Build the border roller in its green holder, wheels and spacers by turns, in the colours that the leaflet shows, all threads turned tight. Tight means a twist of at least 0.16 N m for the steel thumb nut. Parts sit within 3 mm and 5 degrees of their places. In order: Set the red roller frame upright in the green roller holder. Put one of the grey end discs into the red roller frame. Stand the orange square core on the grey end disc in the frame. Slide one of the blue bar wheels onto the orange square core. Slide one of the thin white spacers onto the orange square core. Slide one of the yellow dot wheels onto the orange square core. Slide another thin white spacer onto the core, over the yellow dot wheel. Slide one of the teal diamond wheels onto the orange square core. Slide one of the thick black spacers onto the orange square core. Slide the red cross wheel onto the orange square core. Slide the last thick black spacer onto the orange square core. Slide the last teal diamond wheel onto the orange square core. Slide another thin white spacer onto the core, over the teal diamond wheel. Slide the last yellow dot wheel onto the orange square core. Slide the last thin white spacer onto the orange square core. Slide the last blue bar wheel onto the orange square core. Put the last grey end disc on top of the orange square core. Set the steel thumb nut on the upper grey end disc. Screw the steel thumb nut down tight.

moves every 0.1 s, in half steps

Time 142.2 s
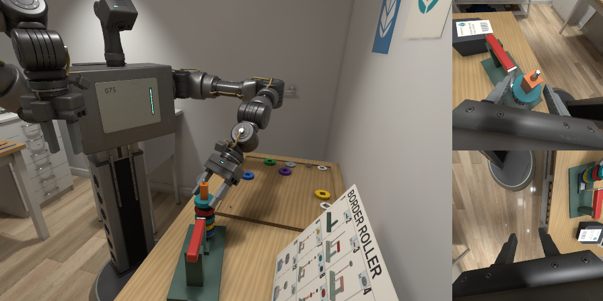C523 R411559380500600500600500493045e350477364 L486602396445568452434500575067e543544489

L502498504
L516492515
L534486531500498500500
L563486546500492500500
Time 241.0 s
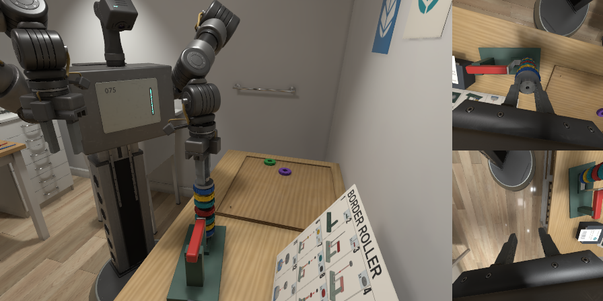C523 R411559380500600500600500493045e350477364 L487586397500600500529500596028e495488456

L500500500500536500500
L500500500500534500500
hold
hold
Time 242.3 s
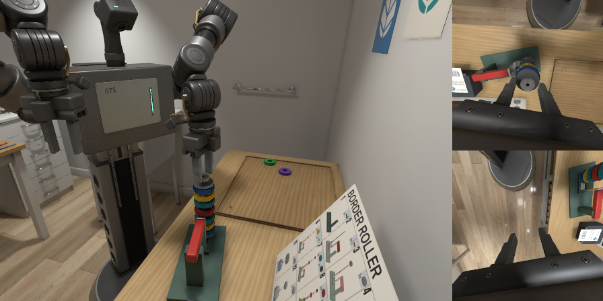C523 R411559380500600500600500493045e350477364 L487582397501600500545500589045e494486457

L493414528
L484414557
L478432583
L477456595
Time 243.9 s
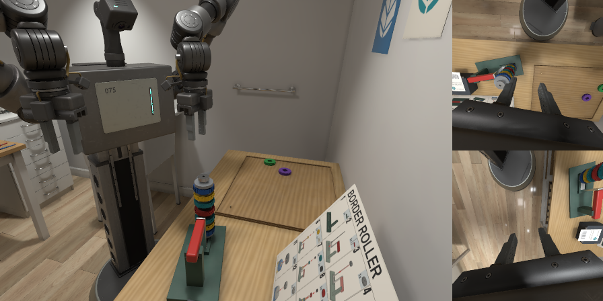C523 R410559380500600500600500493045e350477364 L481564421500600500545500589045e497468480

done
